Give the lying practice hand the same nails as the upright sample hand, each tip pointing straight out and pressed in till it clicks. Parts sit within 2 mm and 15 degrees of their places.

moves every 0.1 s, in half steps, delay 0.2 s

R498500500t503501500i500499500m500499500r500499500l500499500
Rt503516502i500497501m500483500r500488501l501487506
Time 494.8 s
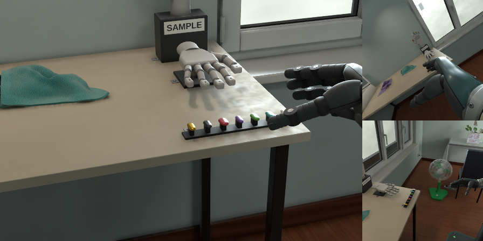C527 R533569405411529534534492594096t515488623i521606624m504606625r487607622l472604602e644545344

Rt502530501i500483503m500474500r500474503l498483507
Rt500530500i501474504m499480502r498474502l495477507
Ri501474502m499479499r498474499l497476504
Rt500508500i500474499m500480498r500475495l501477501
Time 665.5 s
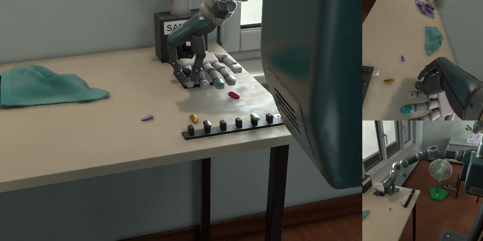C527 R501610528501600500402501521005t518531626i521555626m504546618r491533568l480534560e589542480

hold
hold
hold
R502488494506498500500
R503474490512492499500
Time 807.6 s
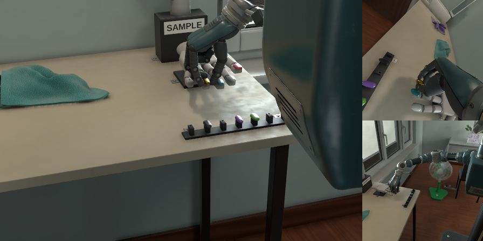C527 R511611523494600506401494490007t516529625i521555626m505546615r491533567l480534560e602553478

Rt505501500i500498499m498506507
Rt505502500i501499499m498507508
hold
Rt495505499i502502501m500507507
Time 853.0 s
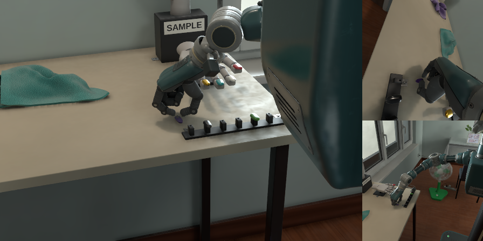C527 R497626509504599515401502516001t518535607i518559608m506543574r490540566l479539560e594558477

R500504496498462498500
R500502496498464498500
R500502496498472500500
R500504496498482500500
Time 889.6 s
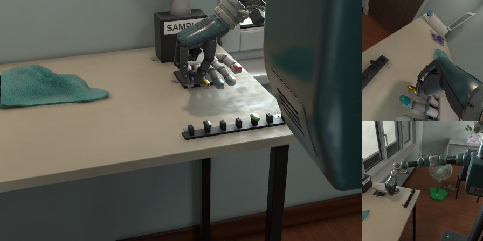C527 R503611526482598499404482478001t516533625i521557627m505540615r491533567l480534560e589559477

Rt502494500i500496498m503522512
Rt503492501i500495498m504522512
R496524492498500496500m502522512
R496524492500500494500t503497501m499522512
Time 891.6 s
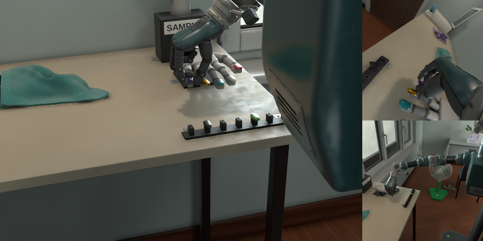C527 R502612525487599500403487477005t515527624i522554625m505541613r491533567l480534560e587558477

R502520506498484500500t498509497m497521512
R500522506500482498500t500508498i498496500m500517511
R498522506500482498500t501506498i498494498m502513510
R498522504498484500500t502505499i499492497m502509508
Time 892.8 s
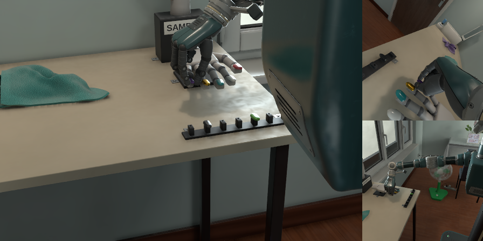C527 R503612526487599498411488456000t521532625i520553625m505539614r491533567l480534560e573556475

Rt495496500i498511500m496514509
Rt493493500i499507501m494519510
Rt492490500i501498500m495519510
Rt491489501i501495500m497520511
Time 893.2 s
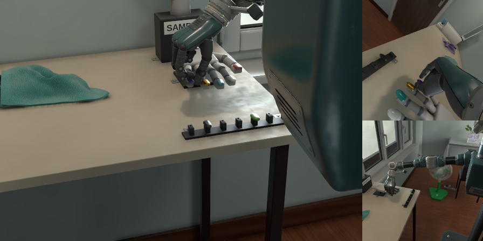C527 R503612526487599498411488456003t521533624i518562624m505539614r491533567l480534560e573556475

Ri501495500m499522512
Rt491490502m500522512
Rm500522512
Rt490490502m498522512
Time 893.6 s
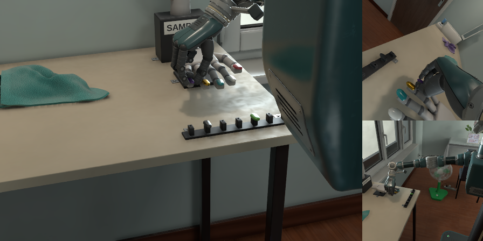C527 R503612526487599498411488456002t520534623i519558625m505542614r491533567l480534560e573556475

Rt490489503m495520511
Rt489488503m494519511
Rt489485503m494518511
R500518500t490480502m495516510
R498514500t490477501m495513509
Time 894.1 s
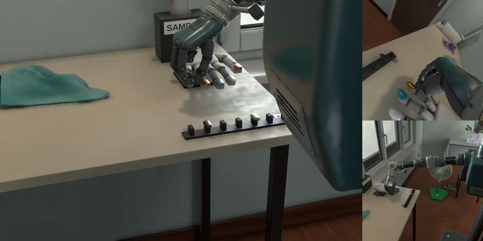C527 R503612526487599498411488457002t519534624i519557625m504545615r491533567l480534560e573556475

R498508500t491474500m496511509
R500502500t491474499m498509508
R504498502t492478498m502499501
R506490504t493484499m503491495
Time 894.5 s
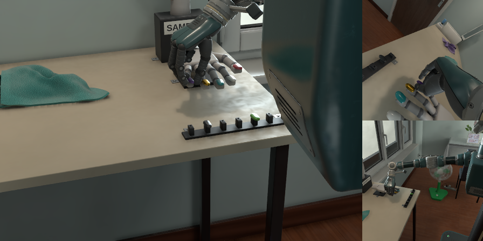C527 R502611525488599497411488456013t519527626i519557625m502552621r491533567l480534560e573556475

R508480506502504500500t493491500m502491494
R508468506502512500500t494494501m501494495e535482512
R508462500502522500500
R504458492502530500500t498500500i501500500
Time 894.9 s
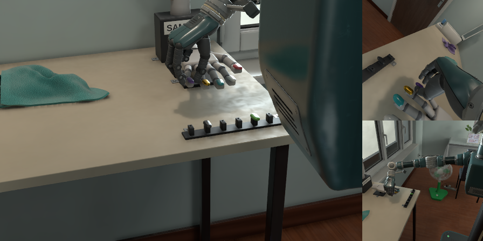C527 R501610525488599497411488457017t515520624i519557625m504547619r491533567l480534560e576555476

R501464490500526500500t497500500m500501501
R500482494500514500500i501501501
Ri501501501
hold
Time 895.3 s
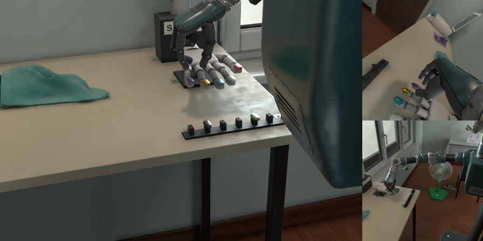C527 R503602525488599500404488474020t511516625i520557625m504545617r491533567l480534560e590552479

hold
R503472484514500501500t504494498i497522497m502493474r499507499l499505499
R508444470526500503500t506492493i495528494m502498457
R519438445532500502500t506504499i496513500m501501463l499503499
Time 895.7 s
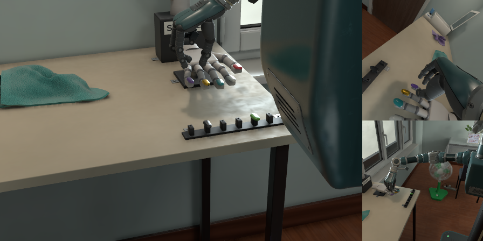C527 R503601525488599500404488476021t509516625i521558626m504546618r491533567l480534560e590552479

R524452425532500500500t502492500i497512498l500501500e594458493
R526462419532500502500t500496496i498504496e584456490
R524470421530500502500t501512499i501488497m500500498r500501499l500500499e571458486
R520478429530500502500t500496500i500502497m500500499r500501500l500500501
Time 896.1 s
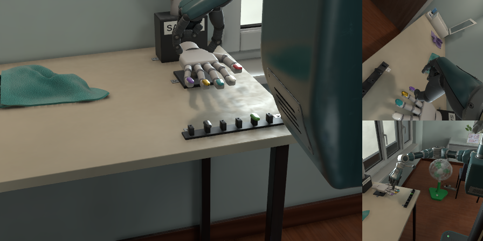C527 R507590515487597522404492474034t515513623i516580624m506543575r490540566l479539559e609544478

R517482439530500500500t500497496
R515484449530500500500t500508496i500494498m500500499r500500499l500500499
R510488461530500502500t499496498i499503499m500500501r500499500l501500500
R505494478518500501500t498496498m500500501
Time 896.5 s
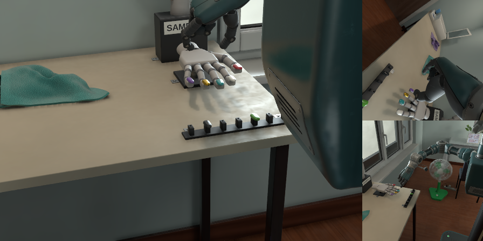C527 R512585501485589543404497473038t516510622i516582619m506543574r490541566l478539560e621536476

R499498490506500500500r500500501l500500501
R498500498t500498498
Rt501499499
hold
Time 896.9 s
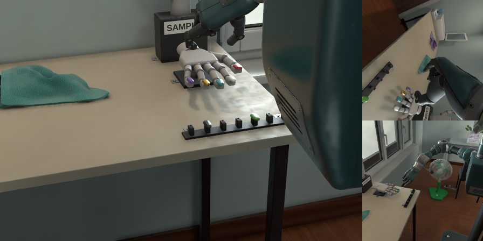C527 R513583496485582555404500473040t514509618i515584618m506543574r490540566l479539560e624536474

hold
hold
hold
hold
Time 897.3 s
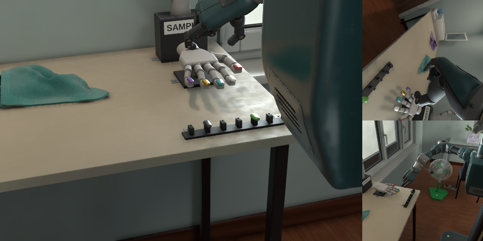C527 R513583496485582555404500473041t515508617i515585618m506543574r490540566l478539560e624536475

hold
hold
hold
hold
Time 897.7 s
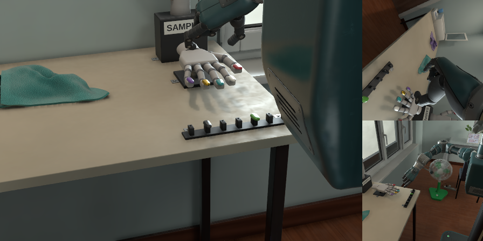C527 R513583496485582555404500473041t515508617i515585618m506543574r490540566l478539560e624536475

done
